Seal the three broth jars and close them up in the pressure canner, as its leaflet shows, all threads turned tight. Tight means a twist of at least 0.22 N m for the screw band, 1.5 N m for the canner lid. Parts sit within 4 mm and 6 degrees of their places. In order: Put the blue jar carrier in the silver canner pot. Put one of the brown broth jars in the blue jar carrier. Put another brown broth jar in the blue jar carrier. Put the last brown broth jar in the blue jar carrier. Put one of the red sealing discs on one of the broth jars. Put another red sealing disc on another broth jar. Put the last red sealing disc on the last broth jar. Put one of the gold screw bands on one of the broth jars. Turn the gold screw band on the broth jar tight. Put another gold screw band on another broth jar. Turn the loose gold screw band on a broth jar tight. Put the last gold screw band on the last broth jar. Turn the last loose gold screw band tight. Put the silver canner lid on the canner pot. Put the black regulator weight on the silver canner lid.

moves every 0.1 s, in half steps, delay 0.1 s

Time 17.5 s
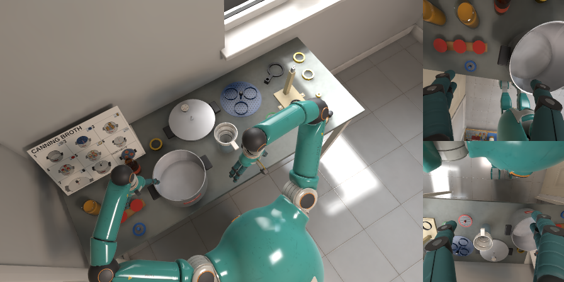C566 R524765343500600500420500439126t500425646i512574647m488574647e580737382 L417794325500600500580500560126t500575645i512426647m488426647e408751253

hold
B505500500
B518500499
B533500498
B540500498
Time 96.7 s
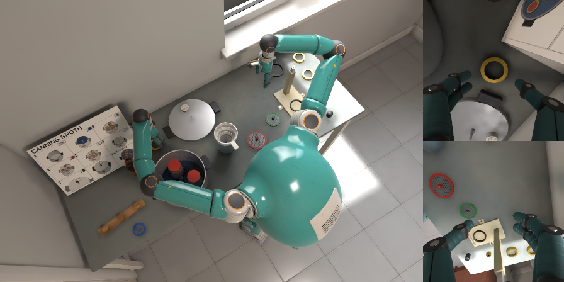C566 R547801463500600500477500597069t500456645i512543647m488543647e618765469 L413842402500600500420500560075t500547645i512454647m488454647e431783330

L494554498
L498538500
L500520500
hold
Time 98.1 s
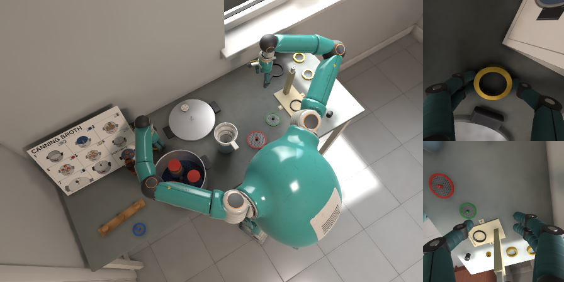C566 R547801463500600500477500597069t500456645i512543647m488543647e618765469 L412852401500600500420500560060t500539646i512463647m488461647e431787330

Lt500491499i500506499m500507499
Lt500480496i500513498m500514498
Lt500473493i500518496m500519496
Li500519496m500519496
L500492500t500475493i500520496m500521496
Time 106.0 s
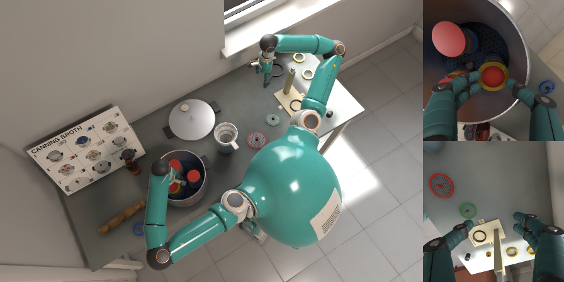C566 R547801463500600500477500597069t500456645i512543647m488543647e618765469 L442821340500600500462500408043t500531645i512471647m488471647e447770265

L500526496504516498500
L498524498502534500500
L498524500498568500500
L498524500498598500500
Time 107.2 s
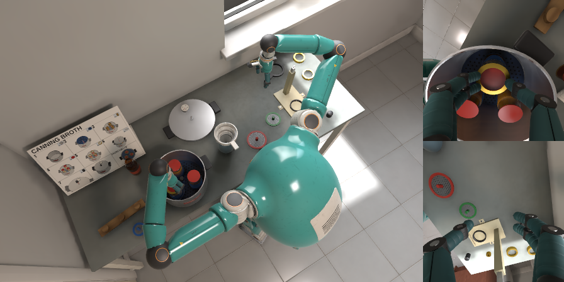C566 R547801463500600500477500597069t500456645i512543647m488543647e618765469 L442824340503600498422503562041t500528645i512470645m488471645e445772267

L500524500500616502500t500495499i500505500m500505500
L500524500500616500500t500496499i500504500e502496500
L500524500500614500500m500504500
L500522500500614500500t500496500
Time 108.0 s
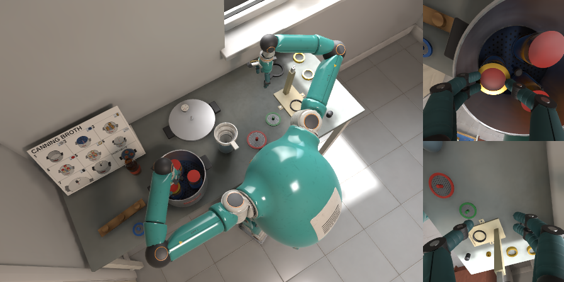C566 R547801463500600500477500597069t500456645i512543647m488543647e618765469 L443824340497600498571504570041t500528644i512471645m488471645e445771267

L498522498498616498500
L498522496498616498500t500497500i500503500m500503500
L498522496498614500500t500499501i500501501m500501501
L498522496498614500500t500500501i500500501
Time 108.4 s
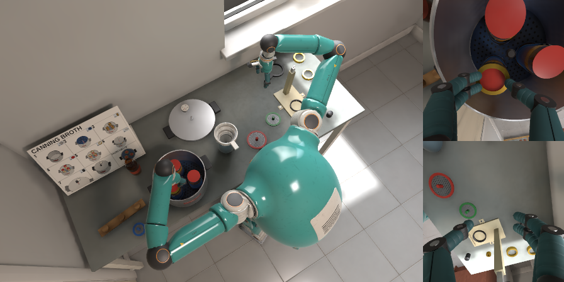C566 R547801463500600500477500597069t500456645i512543647m488543647e618765469 L443825340496600501600504493039t500528644i512472645m488472645e447771265

L496522496498614500500t500501501m500500501
L496524498498614500500i500499501
L496524498498616500500t500502501m500499501
L496520498498608500500i500498501
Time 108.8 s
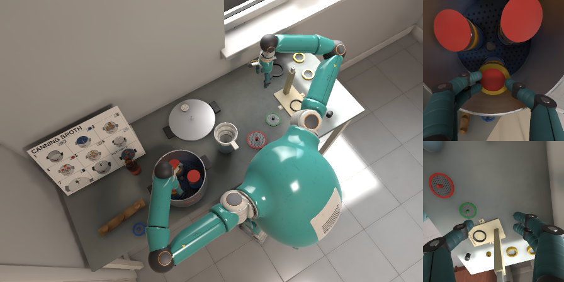C566 R547801463500600500477500597069t500456645i512543647m488543647e618765469 L443825340497600503569504428039t500528644i512472645m488473645e448770264

L498510498498568498500m500498501
L498500498500518498500
L500492500500464500500t500501501i500499501m500499501
L502488500500422500500
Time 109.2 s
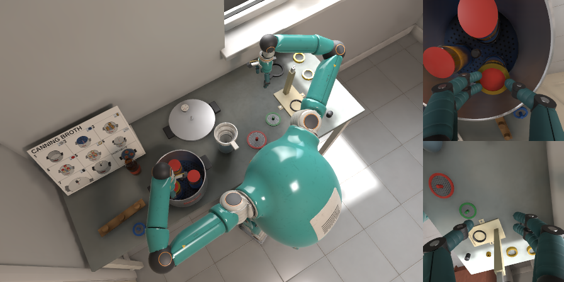C566 R547801463500600500477500597069t500456645i512543647m488543647e618765469 L442824339499600503530504405041t500529645i512471646m488472646e448770263

L502492502500404500500t500501500i500499500m500499500
L500496502500400500500t500501500
L500500502500398500500
L500500502500398500500
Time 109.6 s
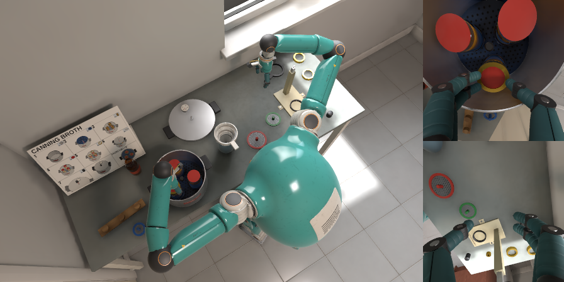C566 R547801463500600500477500597069t500456645i512543647m488543647e618765469 L443823340497600502585504447043t500530645i512470646m488471646e447771264

L500500502500400500500
L500502502500400500500e496496510
L500504502500400500500
L500504502502404500500
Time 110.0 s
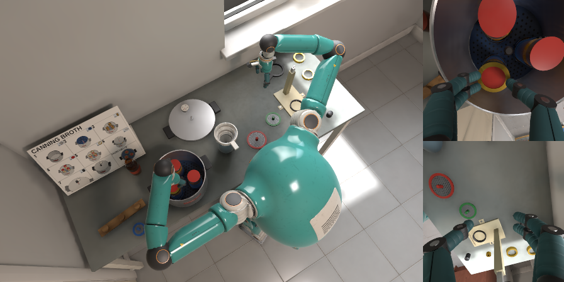C566 R547801463500600500477500597069t500456645i512543647m488543647e618765469 L443823340496600499598504518043t500530645i512470646m488470646e446770266

L500512500500440500500
L500516500
L500520500500512500500
L500522500500534500500
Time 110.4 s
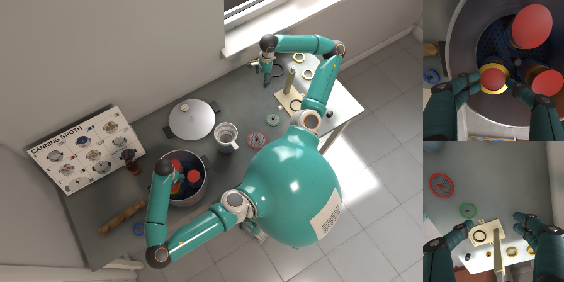C566 R547801463500600500477500597069t500456645i512543647m488543647e618765469 L443825340496600498586504551043t500530645i512470646m488470646e445771267

L500524498500562498500t500501501i500501501
L498524498498586498500m500501501
L500524498498596498500
L500524498498598498500
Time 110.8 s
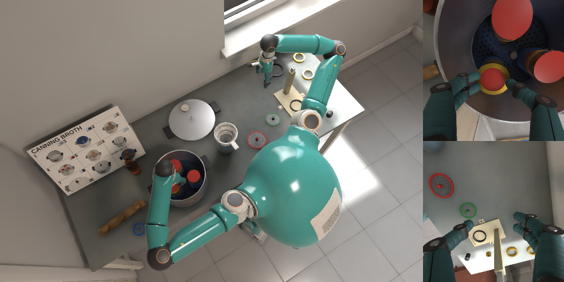C566 R547801463500600500477500597069t500456645i512543647m488543647e618765469 L443825340496600500599504513043t500530645i512470646m488470646e446771266

L500524498498598498500t500502502
L500524498498592498500m500501501
L500524498498560498500
Li500502501m500501501
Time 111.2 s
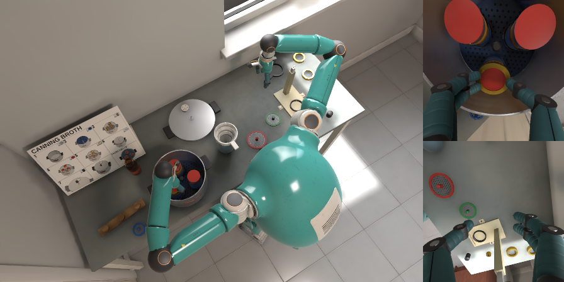C566 R547801463500600500477500597069t500456645i512543647m488543647e618765469 L443825340497600502582504442043t500530645i512470646m488470646e447770264

hold
Lm500501501
L500526498498504498500t500502502
L500530498498514498500
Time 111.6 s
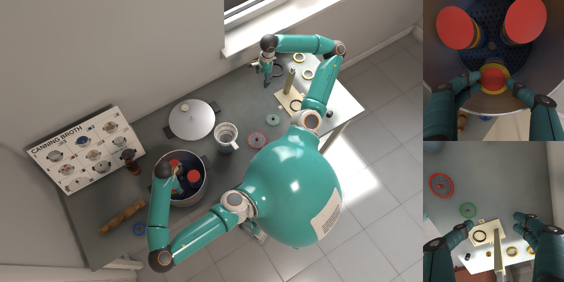C566 R547801463500600500477500597069t500456645i512543647m488543647e618765469 L443825340497600502579504439043t500530645i512470647m488471647e447770264

L500534498498526496500
L500534498496538496500
L500534496496546498500t500503501
L500534496498552498500
